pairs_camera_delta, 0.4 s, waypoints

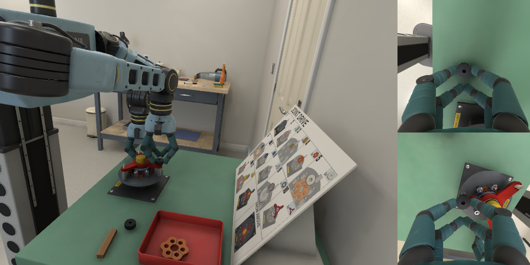R -115 71 672, -8 93 35, -99 -5 -11, 19, tips 18 -18 131, 19 17 131, -19 5 127, -19 -6 127. L -214 89 831, -9 94 34, 100 9 1, 20, tips 19 19 131, 19 -18 131, -19 -6 128, -19 7 128. Base. Camera 403, 9 -94 -34

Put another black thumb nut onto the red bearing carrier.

R: position x=+10 y=+1 z=-2 rotation rx=-2.7 ry=+29.8 rz=+11.0 grip=-16 thumb thumb_x=+0 thumb_y=+22 thumb_z=-10 index index_x=+0 index_y=-32 index_z=-17 middle middle_x=+0 middle_y=-19 middle_z=-13 ring ring_x=+0 ring_y=+20 ring_z=-12 | L: position x=+0 y=+0 z=+0 rotation rx=+0.0 ry=+0.8 rz=+0.4 grip=-15 thumb thumb_x=+0 thumb_y=-9 thumb_z=-3 index index_x=+0 index_y=+16 index_z=-6 middle middle_x=+0 middle_y=+3 middle_z=-2 ring ring_x=+0 ring_y=-4 ring_z=-2 | base forward=+0 left=+0 turn_left=+0.0
